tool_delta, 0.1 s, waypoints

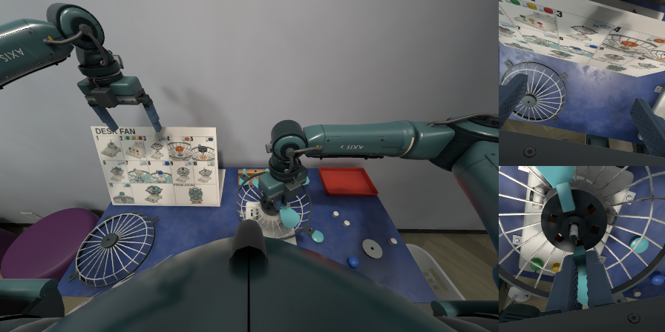R 85 411 231, 6 99 -9, 87 0 49, 11. L -310 264 382, -1 100 -1, 100 1 0, 110. Base. Head 0 48. Camera 1390, 0 74 67, 100 0 0

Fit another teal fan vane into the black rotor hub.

R500500500500500500489 L500500500499501499500 B500500500 E497499
